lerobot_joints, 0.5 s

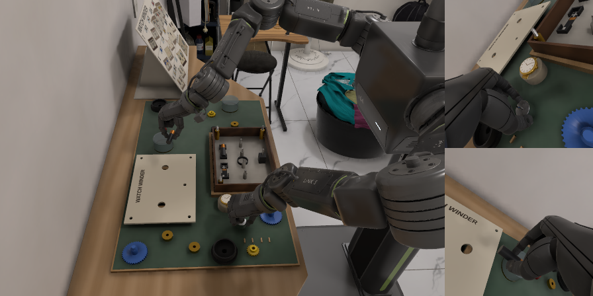R joints 103 17 -120 85 59 -62 96, 636 -65 919, 9 -1 -100, 97 -22 9, 4, tips 13 26 104, 14 48 105, 5 37 54, -9 35 49, -18 34 45. L joints -64 133 32 127 29 -37 92, 457 179 848, 0 0 -100, -94 35 0, 11, tips 13 -23 104, 13 -55 105, 6 -38 54, -8 -35 48, -18 -35 44. Torso joints 683. Base. Camera 552 685 1539, -6 -74 -67, -100 6 3
{"right_j1.pos": 103.2, "right_j2.pos": 17.2, "right_j3.pos": -119.8, "right_j4.pos": 85.2, "right_j5.pos": 58.8, "right_j6.pos": -61.7, "right_j7.pos": 96.1, "right_grip.pos": 5, "right_thumb_x.pos": 13.0, "right_thumb_y.pos": 26.4, "right_thumb_z.pos": 104.3, "right_index_x.pos": 13.6, "right_index_y.pos": 48.4, "right_index_z.pos": 105.3, "right_middle_x.pos": 5.5, "right_middle_y.pos": 37.4, "right_middle_z.pos": 54.1, "right_ring_x.pos": -8.6, "right_ring_y.pos": 34.7, "right_ring_z.pos": 49.1, "right_little_x.pos": -17.9, "right_little_y.pos": 34.2, "right_little_z.pos": 44.5, "left_j1.pos": -63.5, "left_j2.pos": 132.6, "left_j3.pos": 31.9, "left_j4.pos": 126.8, "left_j5.pos": 29.4, "left_j6.pos": -37.3, "left_j7.pos": 92.4, "left_grip.pos": 14, "left_thumb_x.pos": 12.8, "left_thumb_y.pos": -22.6, "left_thumb_z.pos": 104.3, "left_index_x.pos": 12.9, "left_index_y.pos": -55.3, "left_index_z.pos": 105.3, "left_middle_x.pos": 5.5, "left_middle_y.pos": -37.9, "left_middle_z.pos": 54.2, "left_ring_x.pos": -8.1, "left_ring_y.pos": -35.1, "left_ring_z.pos": 48.0, "left_little_x.pos": -18.3, "left_little_y.pos": -34.8, "left_little_z.pos": 43.8, "t1.pos": 683.2, "forward.pos": 0.0, "left.pos": 0.0, "turn_left.pos": 0.0}

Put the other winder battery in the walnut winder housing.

{"right_j1.pos": 106.6, "right_j2.pos": 15.6, "right_j3.pos": -121.8, "right_j4.pos": 113.8, "right_j5.pos": 46.0, "right_j6.pos": -73.9, "right_j7.pos": 118.0, "right_grip.pos": 0, "right_thumb_x.pos": 13.7, "right_thumb_y.pos": 33.1, "right_thumb_z.pos": 102.5, "right_index_x.pos": 14.5, "right_index_y.pos": 42.0, "right_index_z.pos": 103.2, "right_middle_x.pos": 5.4, "right_middle_y.pos": 37.3, "right_middle_z.pos": 54.0, "right_ring_x.pos": -8.8, "right_ring_y.pos": 35.1, "right_ring_z.pos": 48.9, "right_little_x.pos": -17.5, "right_little_y.pos": 34.1, "right_little_z.pos": 44.4, "left_j1.pos": -63.5, "left_j2.pos": 132.7, "left_j3.pos": 32.0, "left_j4.pos": 126.7, "left_j5.pos": 29.4, "left_j6.pos": -37.3, "left_j7.pos": 92.4, "left_grip.pos": 0, "left_thumb_x.pos": 13.2, "left_thumb_y.pos": -30.6, "left_thumb_z.pos": 102.5, "left_index_x.pos": 13.9, "left_index_y.pos": -47.1, "left_index_z.pos": 103.5, "left_middle_x.pos": 5.5, "left_middle_y.pos": -37.4, "left_middle_z.pos": 54.6, "left_ring_x.pos": -8.1, "left_ring_y.pos": -34.8, "left_ring_z.pos": 48.3, "left_little_x.pos": -18.1, "left_little_y.pos": -34.9, "left_little_z.pos": 43.9, "t1.pos": 683.4, "forward.pos": -0.1, "left.pos": -0.2, "turn_left.pos": 0.0}
